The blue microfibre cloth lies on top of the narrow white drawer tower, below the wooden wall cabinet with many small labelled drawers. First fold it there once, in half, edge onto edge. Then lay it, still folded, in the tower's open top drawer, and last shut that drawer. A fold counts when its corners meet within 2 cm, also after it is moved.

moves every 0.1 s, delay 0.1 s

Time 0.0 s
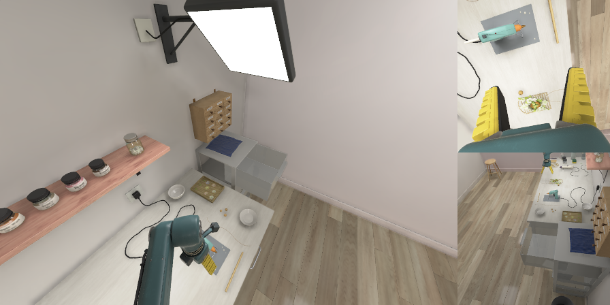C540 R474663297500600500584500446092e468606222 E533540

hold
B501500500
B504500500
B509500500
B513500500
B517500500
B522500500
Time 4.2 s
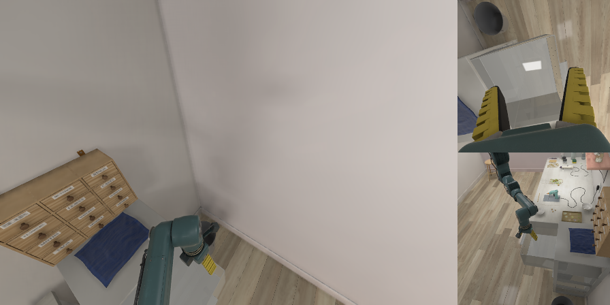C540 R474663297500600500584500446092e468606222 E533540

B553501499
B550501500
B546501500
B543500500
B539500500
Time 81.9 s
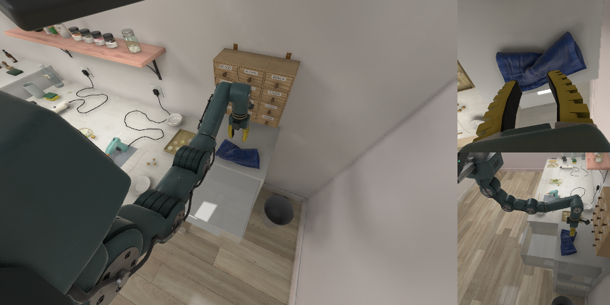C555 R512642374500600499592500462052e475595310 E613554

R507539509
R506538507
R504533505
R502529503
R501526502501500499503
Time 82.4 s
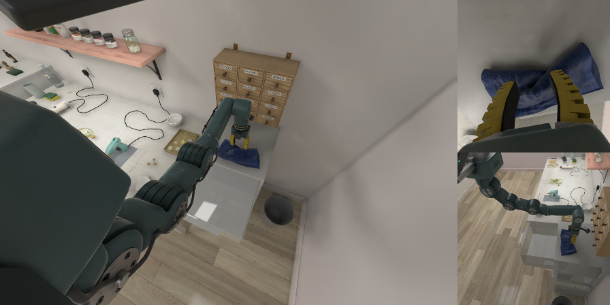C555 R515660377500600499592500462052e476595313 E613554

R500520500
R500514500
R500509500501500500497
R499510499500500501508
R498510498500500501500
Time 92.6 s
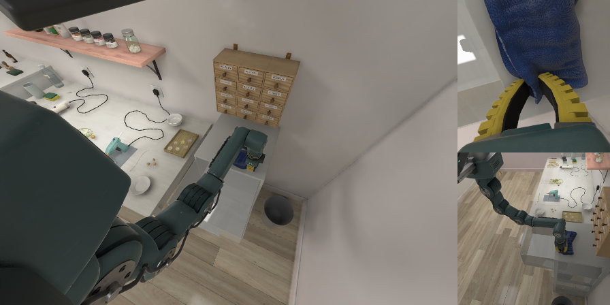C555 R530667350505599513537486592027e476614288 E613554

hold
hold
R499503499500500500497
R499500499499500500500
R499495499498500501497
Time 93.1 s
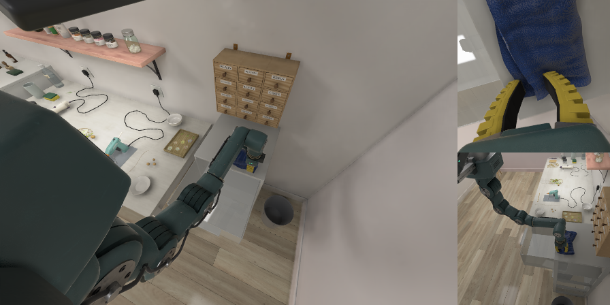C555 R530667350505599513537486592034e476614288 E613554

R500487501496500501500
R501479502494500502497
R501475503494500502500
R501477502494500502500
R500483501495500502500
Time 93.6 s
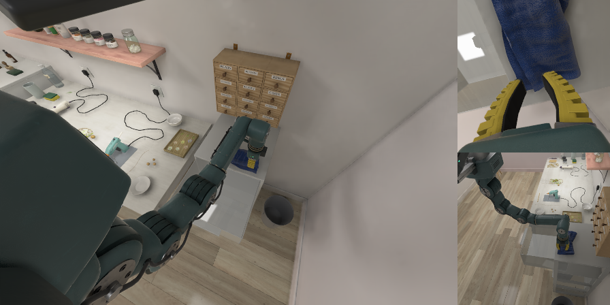C555 R530658351502600504537495593031e478610293 E613554

R501489501497500502500
R500495500
R500499500
hold
hold
R501505499499499500500
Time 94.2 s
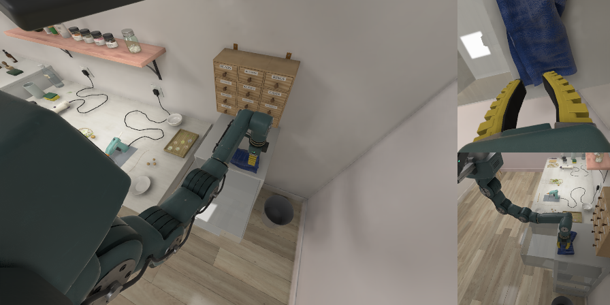C555 R530654351500600500537500593031e480606296 E613554

R501511498
R501519498498498500500
R501524497498496501500
R502521498499497501500
R502516498499498500500
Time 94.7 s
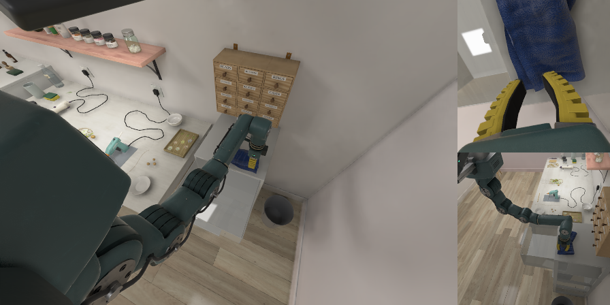C555 R530661350499600498533503594031e481607297 E613554

R500512499
R499509500
R500505500
R500502500500500500475
R500502502
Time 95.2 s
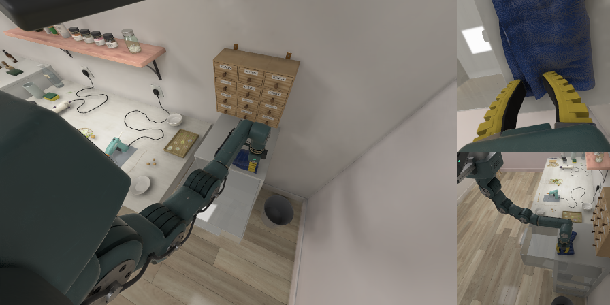C555 R531667350499600497532503595031e481608297 E613554

R501502504
R502501505
R502501504
R501500504500500500497
R501500503501500500500
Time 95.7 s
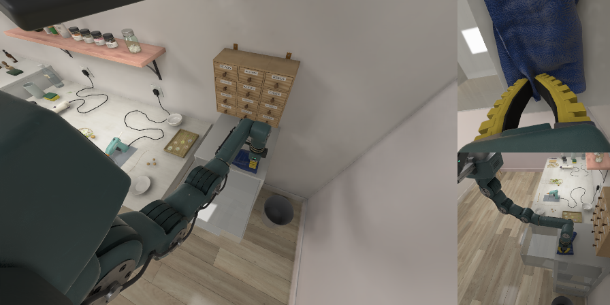C555 R532667352499600497532504595004e482606299 E613554

R500497501504501499500
R500493500508501497506
R500490499512502496500
R500487500515502495500
R500487500513502495500
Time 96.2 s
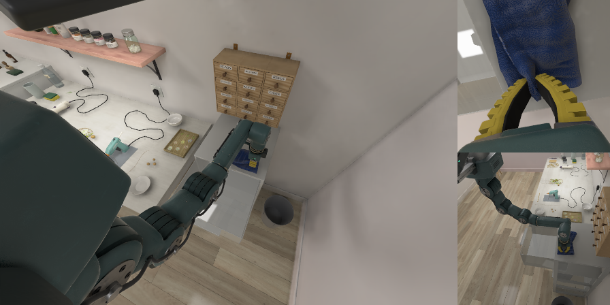C555 R532665353503600508533492594005e479610293 E613554

R500490500510501496500
R501494501506501498497
hold
hold
R500500500499500500506
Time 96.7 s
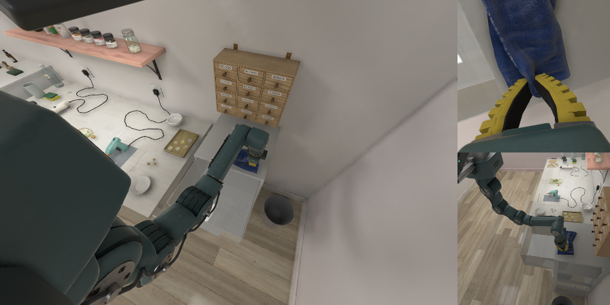C555 R532660353509597523534475591002e475615286 E613554

hold
hold
R499501497502500500500
R498502494505500499500
R497502491506501497500
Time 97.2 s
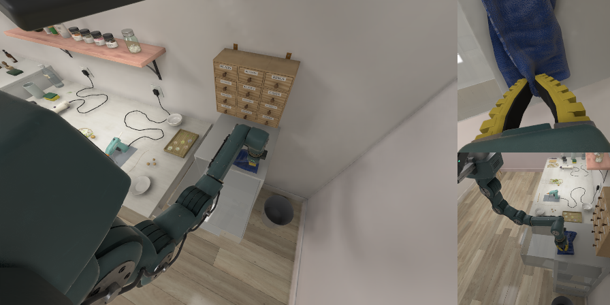C555 R532660352509597525534474590005e474616283 E613554

R496502490507502497500
R495501490508502497500
R496501489508501497500
R497501491507501497500
R498501494506501498500
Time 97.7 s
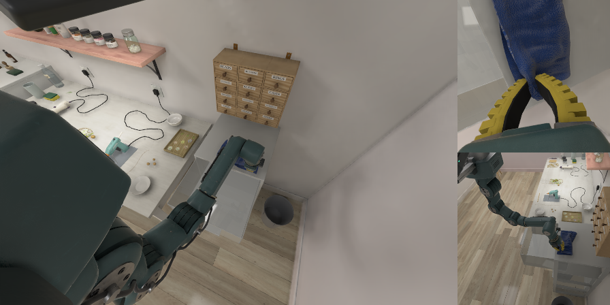C555 R529661347515592537535460585005e468621272 E613554

R499501497
R500500499
hold
hold
R500503499502500499500
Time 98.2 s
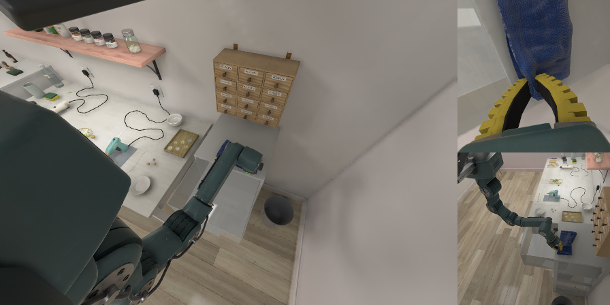C555 R529661345517590541535456583005e466622270 E613554

R500505497503500498500
R499506496504500498500
R500505498504500498524
R500503499503500499500
R500501499
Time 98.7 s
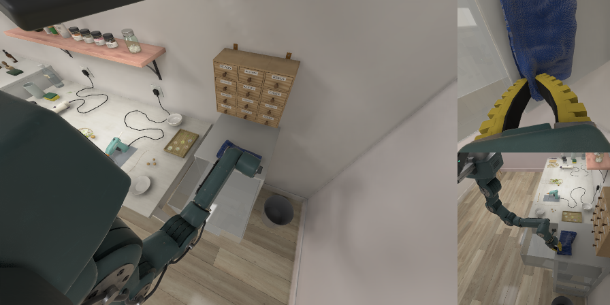C555 R529664344520587546533450580016e464624266 E613554

hold
hold
R499496498
R498490496500500500503
R495482494
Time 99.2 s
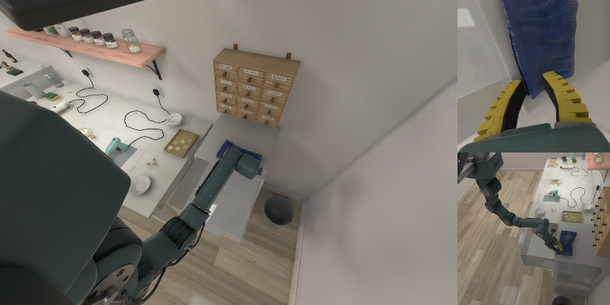C555 R529662343520586546533450580030e463624265 E613554

R493477494500501501500
R493482498499507503500
R495489503498513504500
R495492507497515505500
R494493509497516506497
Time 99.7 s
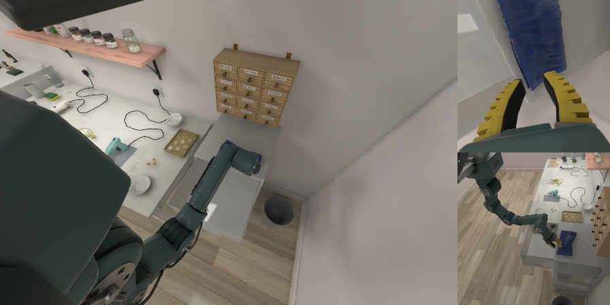C555 R526654343522588542545453575033e463622267 E613554

R493493511498517507500
R493493512498517506500
R493494512497517506500
R493494512497517506500
R493493512497517506500
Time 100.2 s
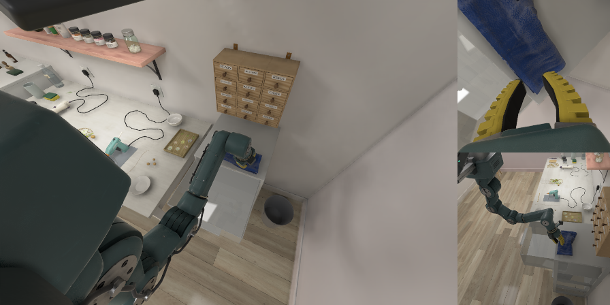C555 R522650349523592531572463558031e465619276 E613554

R493493512498517506500
R493493512498517506500
R493493512497517506500
R494493512498517506500
R493493512498517506500
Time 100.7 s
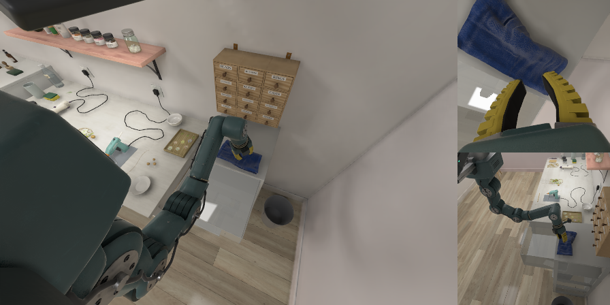C555 R518646355520596519591474533031e467614286 E613554

R493494511497517507500
R493493513498517506500
R493493512498517506500
R492493511497517506500
R493492512498517506500
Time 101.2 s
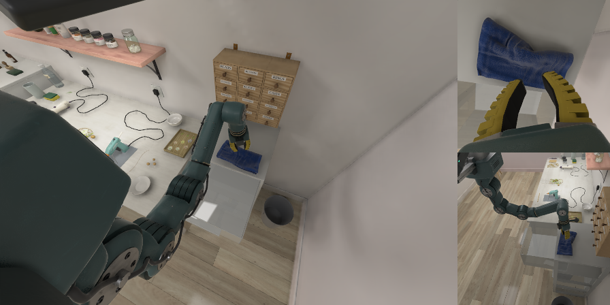C555 R514643362514599509599486502031e470607297 E613554

R493493512498516506500
R493494512498516506500
R493493512498516506500
R493494510498515506500
R495495508498512504500
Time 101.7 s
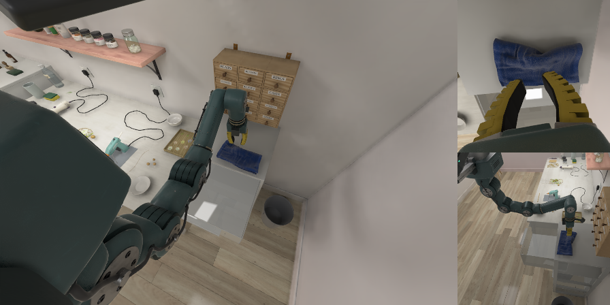C555 R510639368504600502596496472031e472599305 E613554

R497497506499508503500
R498498504500505502500
hold
hold
hold
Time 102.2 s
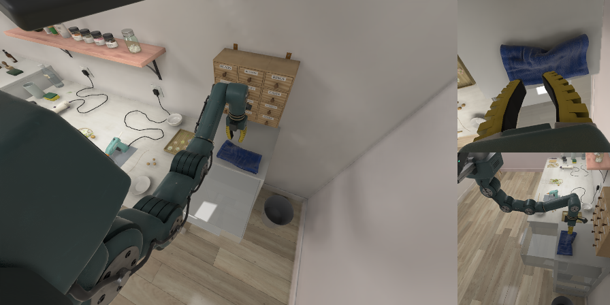C555 R509638370500600500592500461031e472597307 E613554

R497503501
R493507503
R487513505500501500500
R482519507
R475526509500501500500
R471531510500501500500
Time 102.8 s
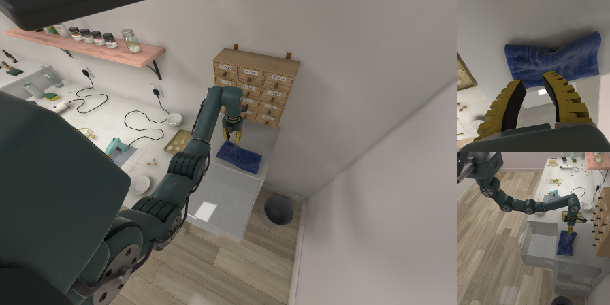C555 R503645373500600500592500461031e468600307 E613554

R471532510500502500500
R475531509
R483528507
R491525503
R497520501
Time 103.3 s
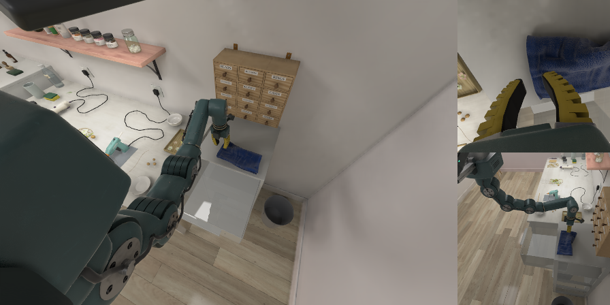C555 R490660377500600499591499459031e464603308 E613554

R499516501
R500511501
R500508500
hold
R501503499500500500474
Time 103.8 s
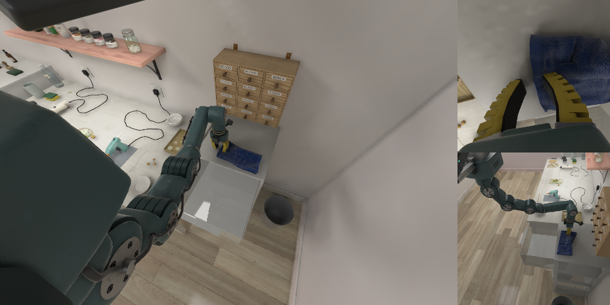C555 R490667378501600500591499459031e463605308 E613554

R502503498
R504503497
R505503496
R505503496
R503502497
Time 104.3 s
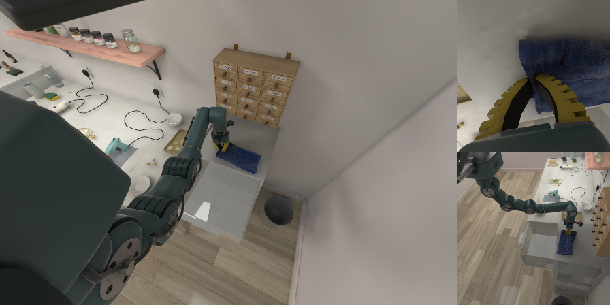C555 R491668377501600500591499459003e464605308 E613554

R502501498
R502499499498500497500
R502495500497500493500
R502491501495500489500
R502487501494500486500
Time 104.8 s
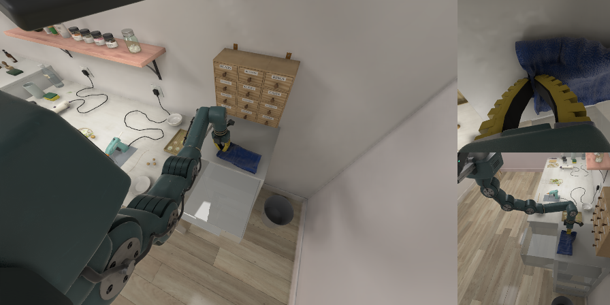C555 R493666377508600497591492459004e462604309 E613554

R503485503494500485500
R503487503494500485500
R504490506495500489500
R504492508497500494500
R505495508
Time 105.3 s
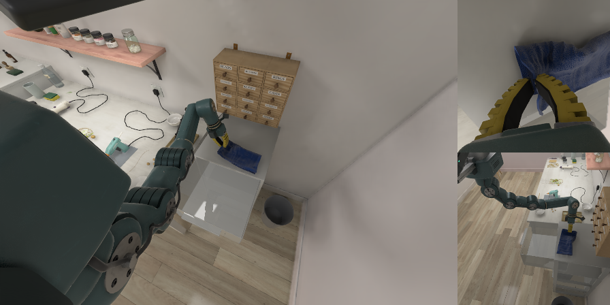C555 R494660379530594487586467461003e458598316 E613554

R504498507500500499500
R503499504
hold
hold
hold
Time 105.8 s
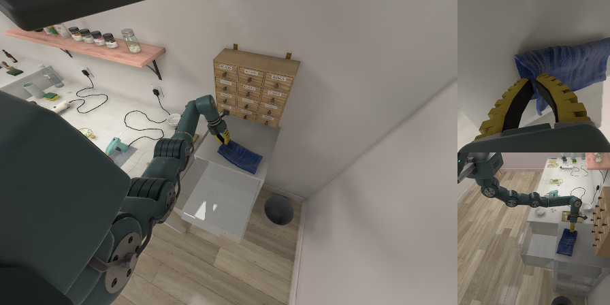C555 R496659382532594487585465461003e459595318 E613554

hold
R500503502501502499500
R499507503501504497500
R498509505501506495500
R498509505502507495500
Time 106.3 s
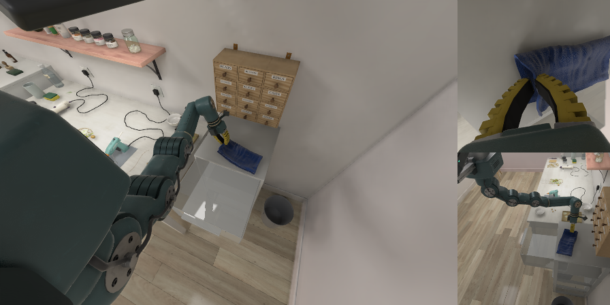C555 R495662383535593486582462456003e458593320 E613554

R499508505502506496500
R498508503501505497525
hold
hold
R501501499500500499500
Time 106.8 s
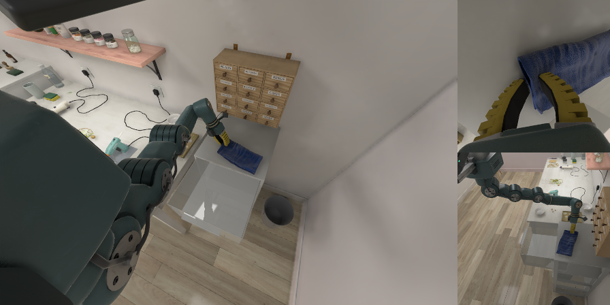C555 R495664384538591485576459449026e457587325 E613554

R500499501
R498496502e499504497
R497491502e498510494
R495484501e498512494
R494477501500500501504e498510492
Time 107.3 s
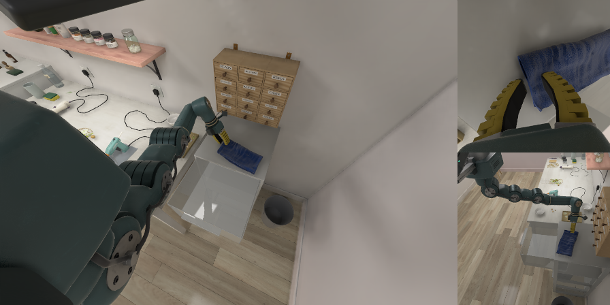C555 R494660385539591485576459449029e456591323 E613554

R501475496501498505500
R510477490503496510500
R519479483503495513500
R523478481504494515504
R525478480504494515500
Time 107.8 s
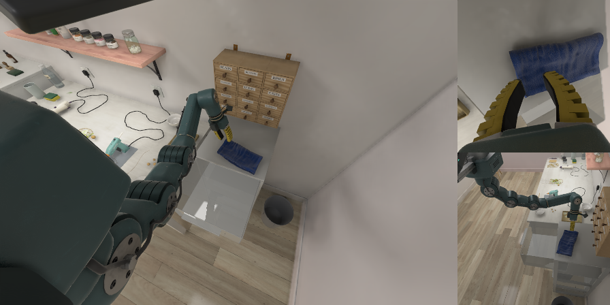C555 R499648379522597493586477454039e462602313 E613554

R525479480503494514500
R521481483503495513500
R517485487503496511500
R511490490502497507500
R507494495501498504500
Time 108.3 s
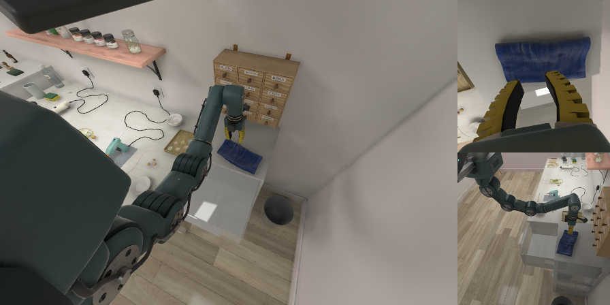C555 R509639371502600500592498461039e472602308 E613554

R503498497
hold
R500500500
hold
hold
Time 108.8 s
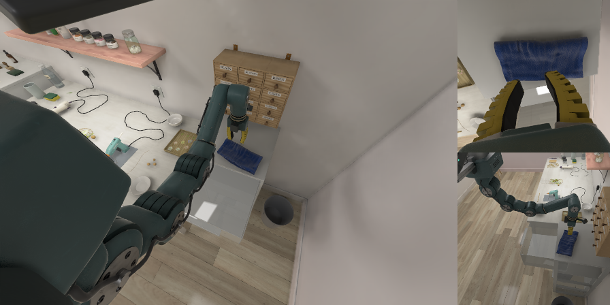C555 R510638370500600500592500462039e473602308 E613554

R503503498
R507507496500501500503
R513513492500502501500
R519518488500503501505
R526524484500503500500
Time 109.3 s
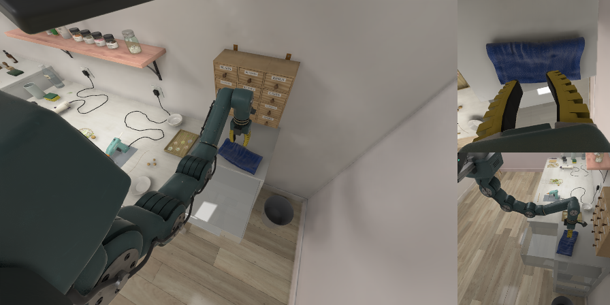C555 R514643367499600500592501460045e475603307 E613554

R531528482500504500500
R533530481501504501500
R533530481501504501504
R529530482500504500500
R523528486500503500500
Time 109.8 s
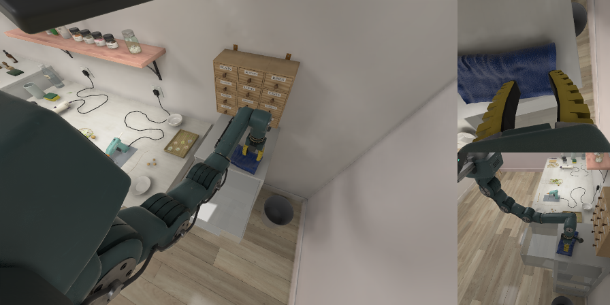C555 R531658357498600501588502453051e482607302 E613554

R514524492
R505521497
R500515500501500499500
R499510501
hold
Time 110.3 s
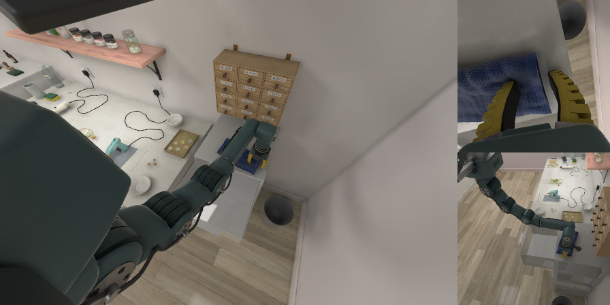C555 R536669355498600502588503452050e485608300 E613554

R499507498499500500460
R499506498499500500460
R499506497499501499460
R499507496499501499468
hold
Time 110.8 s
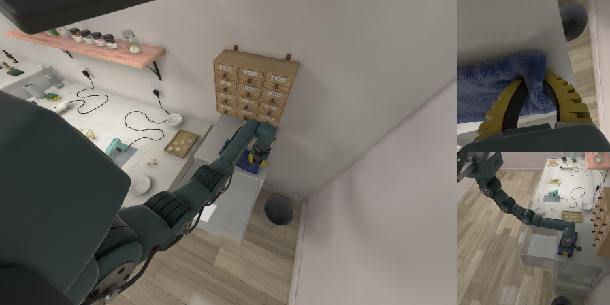C555 R536669355498600503587503451018e485608300 E613554

hold
R499504497
R498501498499500500497
R497496498
R496487500
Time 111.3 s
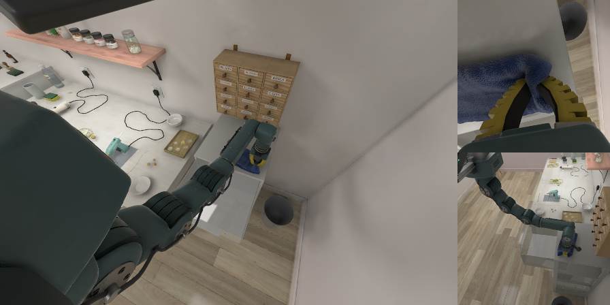C555 R536668355498600502587503451005e485608300 E613554

R495478502
R494474504
R492474503499500500500
R490472504499499499500
R488470505499499499500
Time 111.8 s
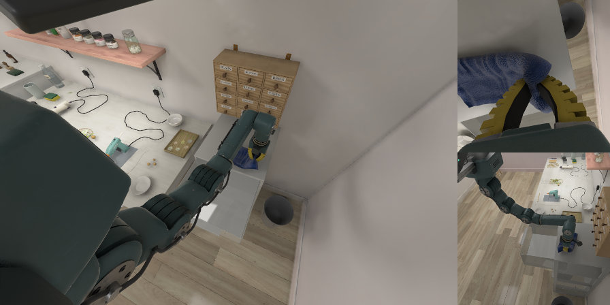C555 R532655356499600502588502452005e483607301 E613554

R487472504499499499500
R488474504499499499500
R490481504
R494488503
R498495501
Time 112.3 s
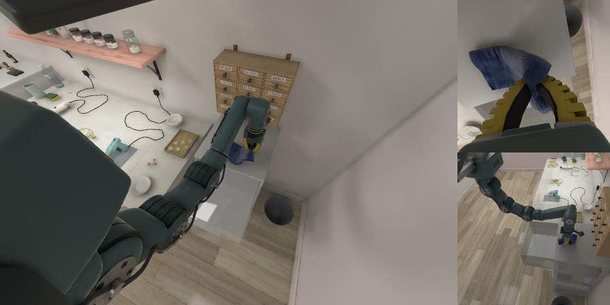C555 R527643358500600500588500453005e481605302 E613554

hold
hold
hold
R497496500
R493490500501499499500
R486482501503499498500
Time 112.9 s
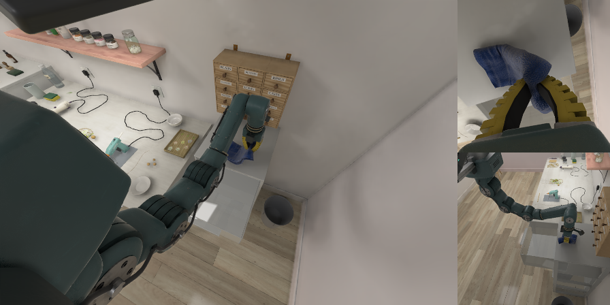C555 R525640359501600501588500453005e480605302 E613554

R480475501505499498500
R475468502506499498500
R473466502506499497500
R471465501506499497500
R470466500506498497500
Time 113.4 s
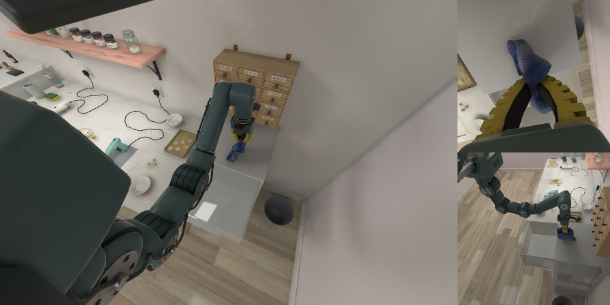C555 R512624359506599512589500455005e471600297 E613554

R466473496506498498500
R461483491505499499500
R458497485502499499500
R457508482
R457514480500499500500
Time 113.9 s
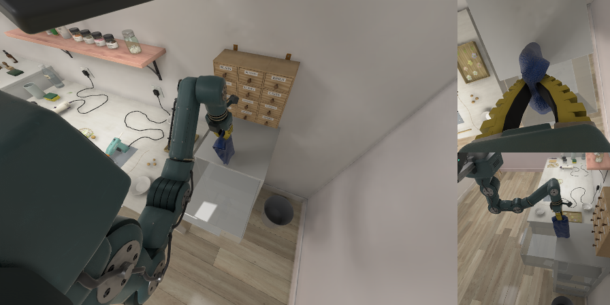C555 R493617355509598519590500457005e462598287 E613554

R457517479500498501500
R459521480
R462525482499499501500
R467532486497499501500
R474540490495499502500
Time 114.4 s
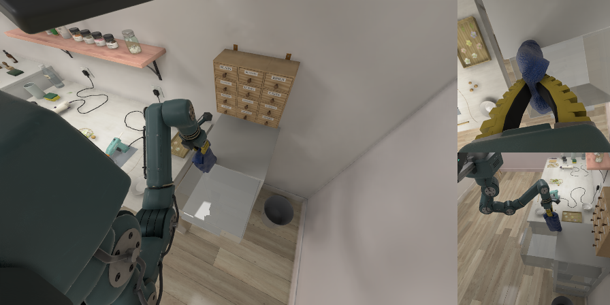C555 R471628344508598519591500459005e454606270 E613554

R482546495494499503500
R487549498493499503500
R489549500493499503500
R490547500494499503500
R491543499495499503500
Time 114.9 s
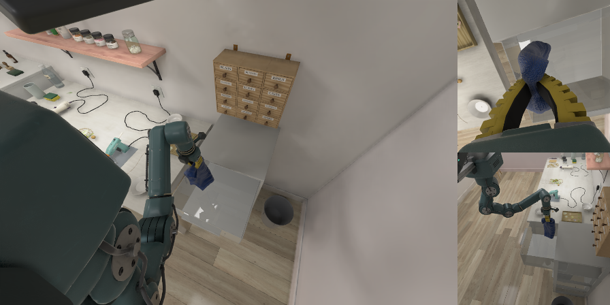C555 R461656342503600505592499460005e453613266 E613554

R492537499496499502500
R494526499497499502500
R496515500498499501500
R499506500
hold
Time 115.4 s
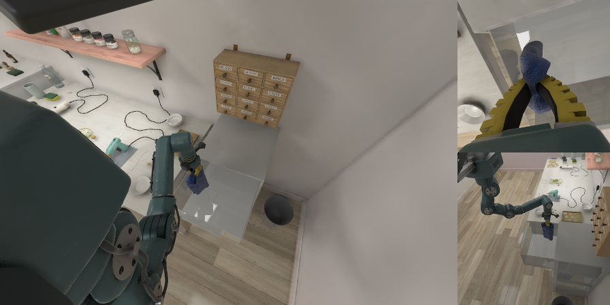C555 R458668342500600500592500462005e453615267 E613554

hold
R500500500
hold
R500500500
hold
